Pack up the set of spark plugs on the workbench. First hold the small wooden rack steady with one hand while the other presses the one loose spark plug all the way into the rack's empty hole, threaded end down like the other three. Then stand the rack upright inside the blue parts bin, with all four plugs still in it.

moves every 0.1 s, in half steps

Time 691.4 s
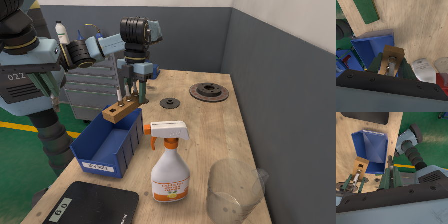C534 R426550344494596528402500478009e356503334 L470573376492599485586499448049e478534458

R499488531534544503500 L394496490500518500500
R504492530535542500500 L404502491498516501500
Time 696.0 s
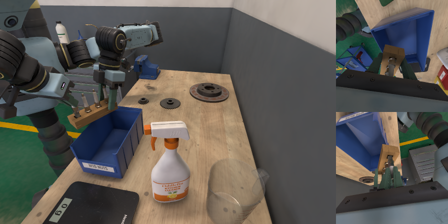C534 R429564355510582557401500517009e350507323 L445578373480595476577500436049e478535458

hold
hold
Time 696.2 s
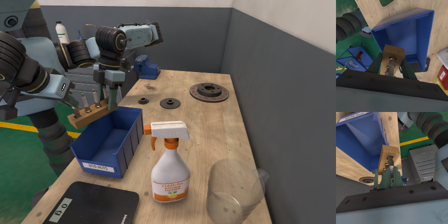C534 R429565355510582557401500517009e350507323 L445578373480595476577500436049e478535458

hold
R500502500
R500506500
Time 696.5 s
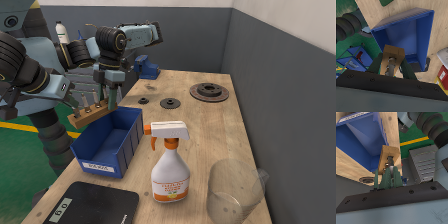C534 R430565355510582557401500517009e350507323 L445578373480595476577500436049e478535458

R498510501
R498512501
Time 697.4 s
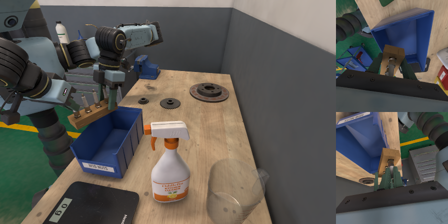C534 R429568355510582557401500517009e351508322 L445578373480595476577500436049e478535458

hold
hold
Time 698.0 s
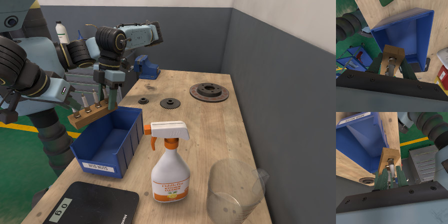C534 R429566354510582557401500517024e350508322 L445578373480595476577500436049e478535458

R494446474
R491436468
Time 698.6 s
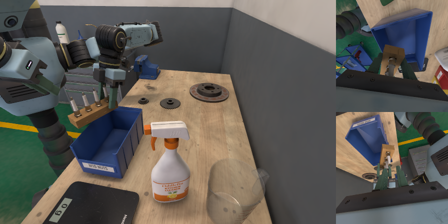C534 R425548344511581557402501518024e345504321 L446576373482595475580500440049e478535458

R496484493 L523476491503464501500
L524494490503452501500
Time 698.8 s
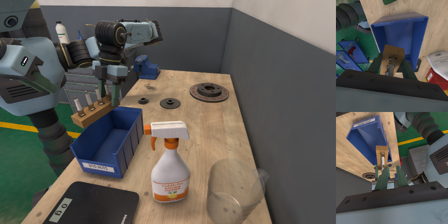C534 R425546344511581557402501518024e345504322 L447574372484595474586500448049e478534458

L523516489500446500500
R500500500 L519538489500450500500e499500498
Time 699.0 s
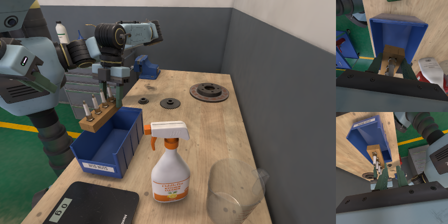C534 R425546344511581557402501518024e345504322 L451577370491596472596500471049e478534458

L512570493500468500500e502510499
L505594497500486500500
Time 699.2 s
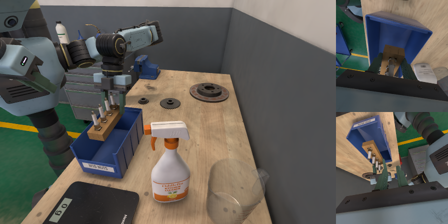C534 R425546343511581557402501518024e345504322 L452586370495596472598500481049e478535457

L500606500
L500602500498500501500
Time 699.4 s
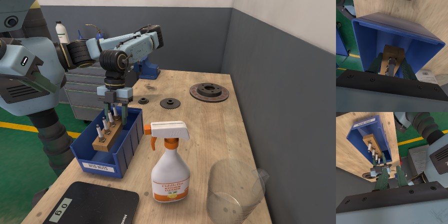C534 R425546343511581557402501518024e345504322 L452597370495596472598500482049e479538457

L498588501
L498572501
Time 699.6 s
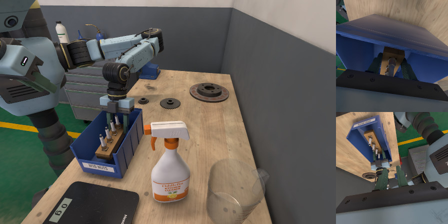C534 R425546343511581557402501518024e345504322 L452607370494596472598500482049e480542456

L498552501
L498538501e501504495
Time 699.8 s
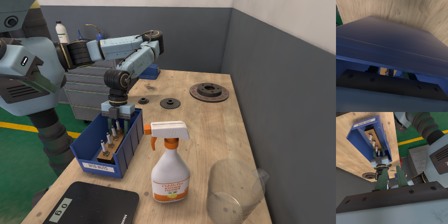C534 R425546343511581557402501518024e345504322 L452611370494596472598500482049e480544455

L498528501
L500516500
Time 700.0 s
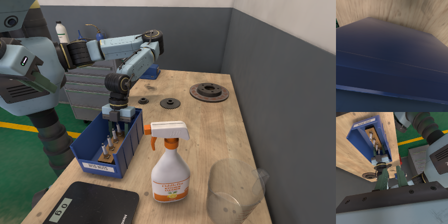C534 R425546343511581557402501518024e345504322 L452615370495596472598500482049e481544454

L500508500
hold
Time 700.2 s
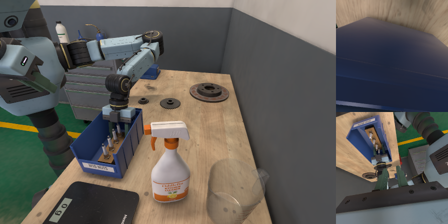C534 R425546344511581557402501518024e345504322 L452616370495595470598500482049e481544454

hold
hold
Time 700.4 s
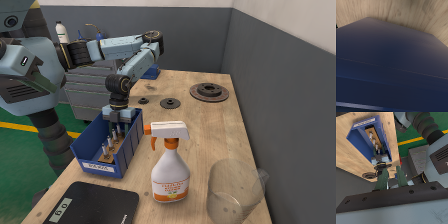C534 R425546343511581557402501518024e345504322 L452616370495595470598500482049e481545454

L501502502
L501506502503500501517
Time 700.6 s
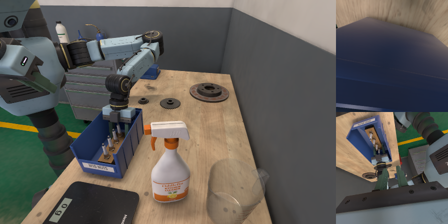C534 R425546343511581557402501518024e345504322 L452616370494595470598500482049e481545454

hold
hold
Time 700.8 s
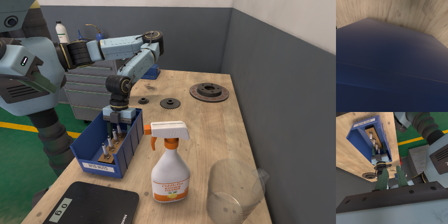C534 R425546343511581557402501518024e345504322 L452617370494596471598500482066e481545454

hold
L500496500
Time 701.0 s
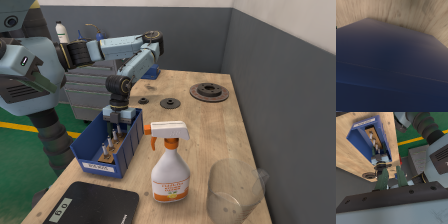C534 R425546343511581557402501518024e345504322 L452616370494596471598500482066e481545454

L500482500
L500464500
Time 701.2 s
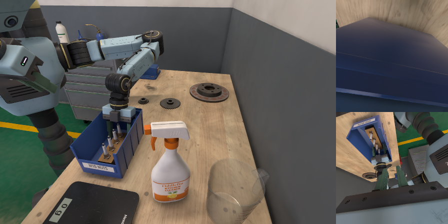C534 R425546343511581557402501518024e345504322 L452614370494596472598501482066e481544454

L499446498
L499430498
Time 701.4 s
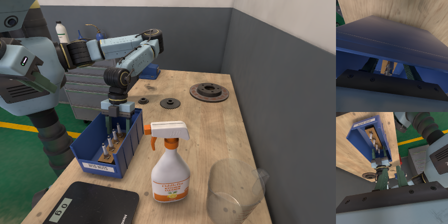C534 R425546343511581557402501518024e345504322 L452607370494596471598501482066e480543455

L501414497
L502406499
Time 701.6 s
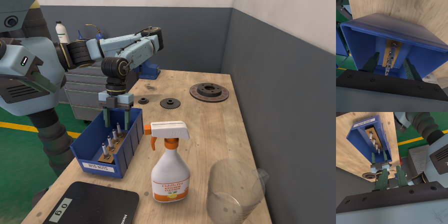C534 R425546343511581557402501518024e345504322 L452598369494596471598501482066e480541456

L502402499e491464501
L501402497
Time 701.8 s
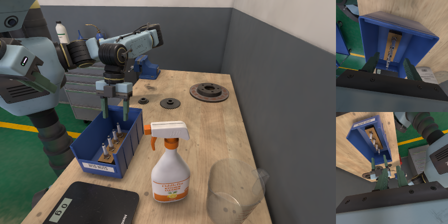C534 R425546343511581557402501518024e345504322 L452587369494596471598501482066e479537457

L501410497502500499500
L501424497
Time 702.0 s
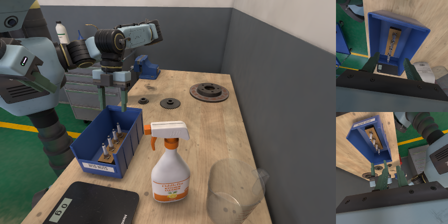C534 R425546343511581557402501518024e345504322 L452577369494596472598500482066e478534457

L500446500
L500466500
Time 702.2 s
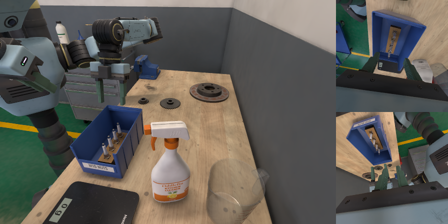C534 R425546343511581557402501518024e345504322 L452572369494596472598501482066e478531456

L500484500
hold
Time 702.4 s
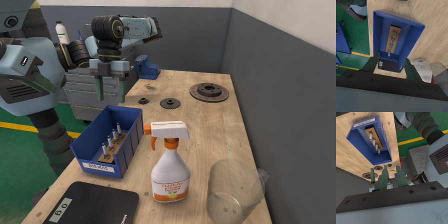C534 R425546343511581557402501518024e345504322 L452571369494596472598501482066e478531456

L500500500
hold
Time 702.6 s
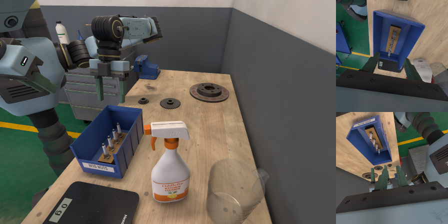C534 R425546343511581557402501518024e345504322 L452571369494596472598500482066e478531456

hold
hold
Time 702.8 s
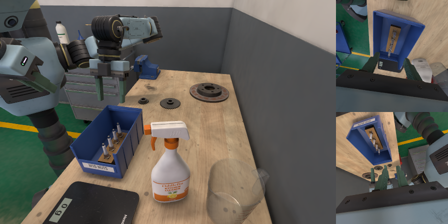C534 R425546343511581557402501518024e345504322 L452571369494596472598500482066e478531456

hold
hold
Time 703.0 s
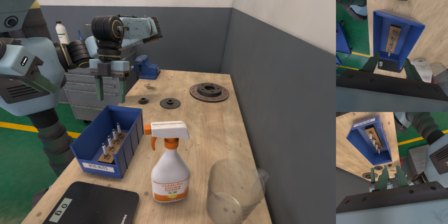C534 R425546343511581557402501518024e345504322 L452571369494596472598500482066e478531456

done
